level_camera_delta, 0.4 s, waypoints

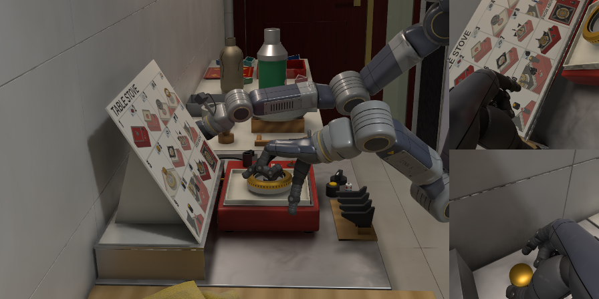R -162 565 1503, -50 77 -40, -65 -2 76, 31, tips 15 15 124, 15 79 126, 6 44 74, -10 40 66, -21 39 60. L 68 452 1029, -48 88 -1, 68 36 -64, 72, tips 15 12 123, 15 -106 124, 6 -44 74, -10 -40 67, -21 -39 60. Base. Camera 605, -1 34 94, 100 3 0

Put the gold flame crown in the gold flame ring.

R499527500499500499501t500500500i500500500m500500500r500500500l500500500 L500500500500500500499t500500500i500500500m500500500r500500500l500500500 B500500500
